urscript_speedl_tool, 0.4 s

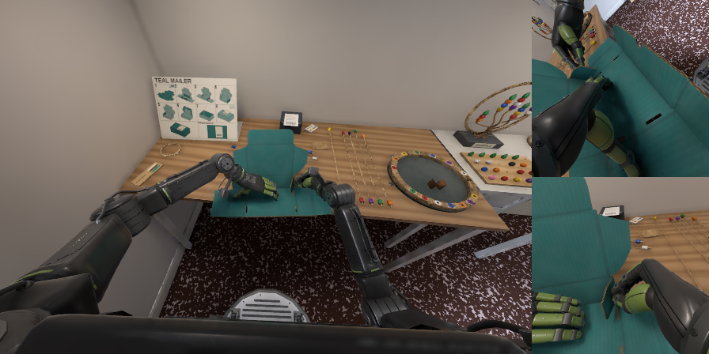R 128 563 436, -60 75 26, 41 0 91, 0, tips 15 41 124, 23 51 125, 6 50 125, -9 41 61, -21 40 55. L -41 618 398, 0 100 2, -100 0 3, 96, tips 15 36 106, 21 -130 107, 4 -131 108, -12 -131 104, -31 -125 83. Base. Head 2 50. Camera 1417, 0 77 64, 100 0 0

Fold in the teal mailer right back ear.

speedl(in_tool([0.059, -0.012, 0.099, -0.46, -0.02, 0.52]), a=5) # right
rq_move(255) # right
set_thumb([0.000, 0.000, 0.000]) # right
set_index([0.000, 0.000, 0.000]) # right
set_middle([0.000, 0.000, 0.000]) # right
set_ring([0.000, 0.000, 0.000]) # right
set_little([0.000, 0.000, 0.000]) # right
speedl(in_tool([0.000, 0.001, 0.000, 0.00, 0.00, 0.00]), a=5) # left
rq_move(0) # left
set_thumb([0.000, 0.000, 0.000]) # left
set_index([0.000, 0.000, 0.000]) # left
set_middle([0.000, 0.000, 0.000]) # left
set_ring([0.000, 0.000, 0.000]) # left
set_little([0.000, 0.000, 0.000]) # left
set_base([0.000, 0.000, 0.000])
set_head([0.00, 0.00])
